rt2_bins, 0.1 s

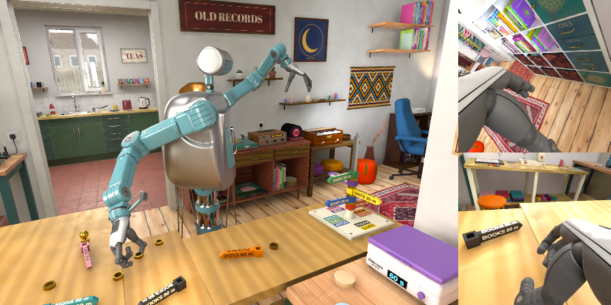R -90 -595 45, 55 -6 -83, -12 -99 -1, 28, tips 16 17 107, 16 77 107, 6 44 74. L 468 229 495, 0 0 -100, -100 0 0, 96, tips 15 12 123, 21 -106 124, 4 -106 125. Base. Camera 278 -1252 559, -12 96 -26, 99 11 -3

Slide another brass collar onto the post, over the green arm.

0 113 123 126 128 130 140 180 128 128 128 128 128 128 128 128 128 128 128 128 128 128 128 0 128 128 128 128 128 128 128 128 128 128 128 128
